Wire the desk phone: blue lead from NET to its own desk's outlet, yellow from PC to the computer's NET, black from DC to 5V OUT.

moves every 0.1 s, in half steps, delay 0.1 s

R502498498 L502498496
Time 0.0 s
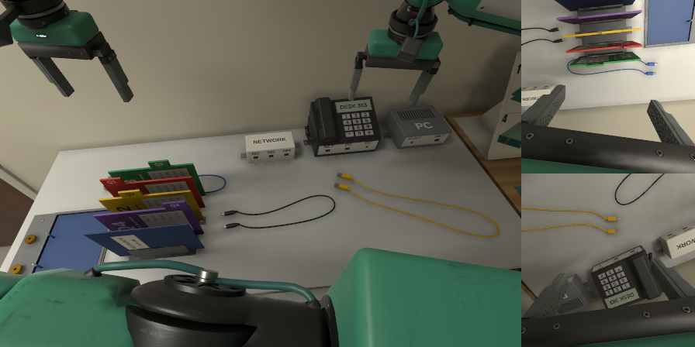C553 R561589362500600500402500518110e642545318 L424569348501600499402501519110e390531263

B499501506
B495503519
B490505537
B487507552
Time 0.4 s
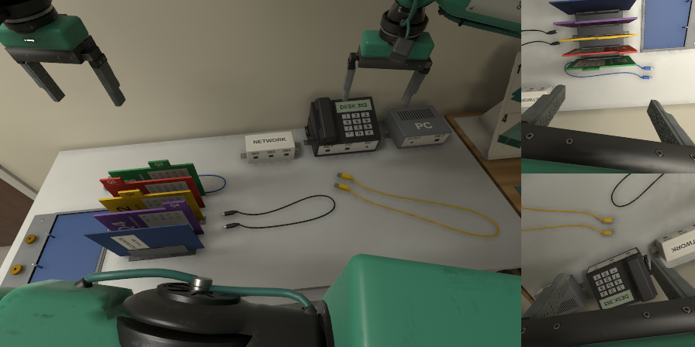C553 R557589362500600500401500516110e639545320 L421569345500600499401500517110e388531258

B485508560
B484508559
B486507553
B490505541
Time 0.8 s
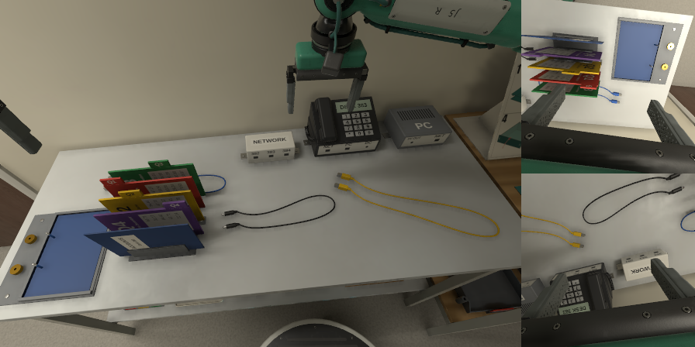C553 R525589355501600500400501497110e616545328 L394570313501600500400501498110e380531226

B494503524
L504498501
hold
hold
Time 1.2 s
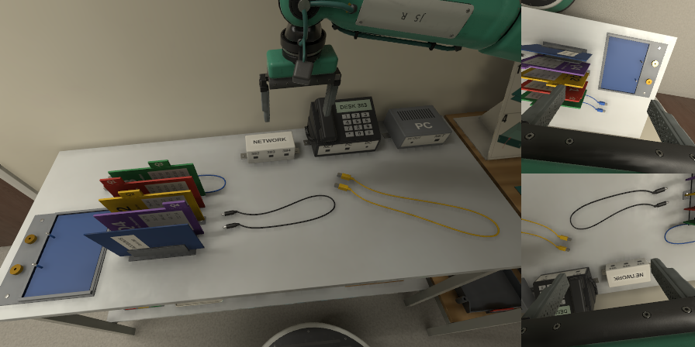C553 R516589352501600500400501491110e606545331 L388569302501600500400501492110e378531211

hold
R498496493
hold
hold
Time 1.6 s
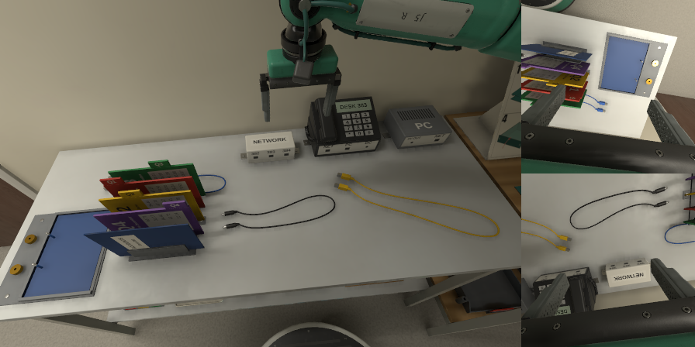C553 R516589352500600500400500491110e606545331 L387569302501600500400501492110e378531211

hold
hold
L499502497501498498500
L493508497501492496500
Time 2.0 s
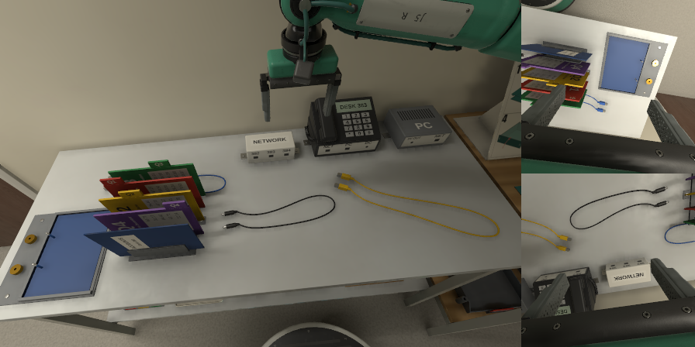C553 R516589352500600500400500492110e606545331 L388569302501600499400501492110e378531211

L487516501502486494500
L483524504501482492500e493526506
L479532505502478490500e492536505
L476542508502472488500e492542505
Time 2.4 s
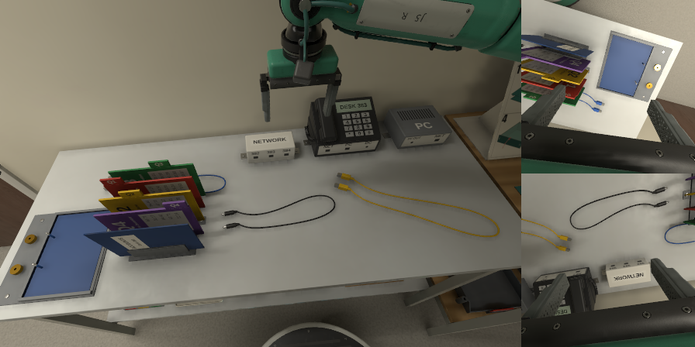C553 R516589352500600500400500492110e606545331 L384574303506600501402506481110e377534211

L474550512501468487500e491548507
L476558517499466485500e490556515
L479566522498464484500e491556524
L483574528496462483500e491560529
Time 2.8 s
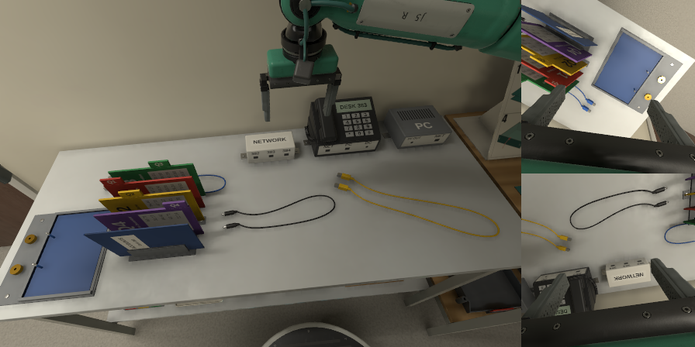C553 R516589352500600500400500492110e606545331 L378586307517599504411517458110e375543212

L487578534493462484500e495564536
L491580539493462484500e496566544
Re496500499 L498584544490462488500e498558551
L502582550489462489500e501552558
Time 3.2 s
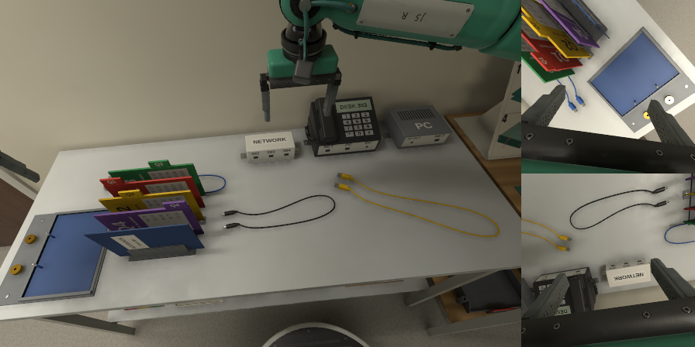C553 R516589352500600500400500492110e606545331 L375601314526596504426523437110e374555219

L509580561488462493500e504544568
L513578561486464497500e507536571
L512564563487468499500e510526575
L511556560486468503500e513516578
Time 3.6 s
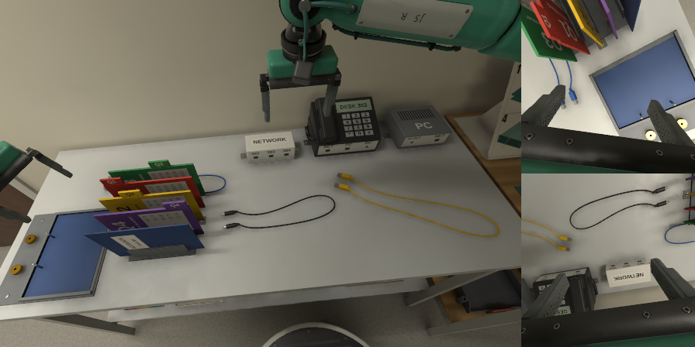C553 R516589352500600500400500492110e606545331 L377621327531595503451519415110e375564231

L509544559488470508500e515508579
L505534560489472511500e517498577
L499524558491472514500e519490574
L494510555494474517500e519484567
